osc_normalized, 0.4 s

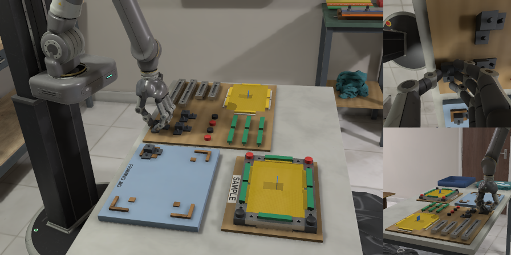R 382 63 44, 2 1 -100, 99 16 2, 25, tips 0 -23 175, 30 22 178, 0 26 178, -30 16 177. Camera 1164 -1023 782, -43 75 -50, 88 48 -5

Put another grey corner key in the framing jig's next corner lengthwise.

[0.026, -0.066, 0.202, 0.000, -0.003, 0.088, 0.86, 0.000, 0.000, 0.000, 0.000, 0.000, 0.000, 0.000, 0.000, 0.000, 0.000, 0.000, 0.000]
